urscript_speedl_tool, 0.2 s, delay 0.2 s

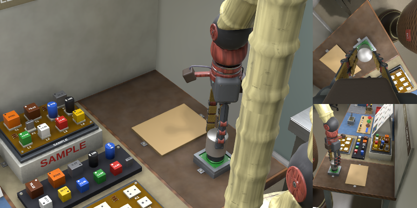R 171 802 935, 0 100 -1, 5 -1 -100, 49. Camera 1744, 2 61 79, 100 -3 0

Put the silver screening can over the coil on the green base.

speedl(in_tool([-0.001, -0.002, 0.023, 0.00, 0.00, 0.00]), a=5)
rq_move(165)
